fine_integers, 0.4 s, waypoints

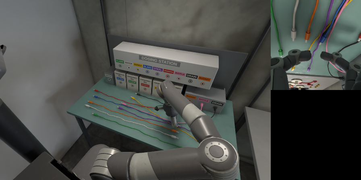R 535 -145 908, 15 -30 -94, 94 33 4, 20, tips 0 -22 157, 30 125 157, 0 21 160, -30 125 157. Base. Camera -73 -213 1648, 65 40 -65, 50 -86 -2
53528,-14535,90816,16466,22993,-2308,1994,0,-2249,15743,3034,12482,15657,0,2075,15998,-3034,12459,15711,0,0,0

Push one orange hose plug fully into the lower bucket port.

51113,-13162,87816,18451,21652,-2708,2037,0,-2236,15748,3034,12490,15648,0,2066,15994,-3034,12427,15743,8,0,6
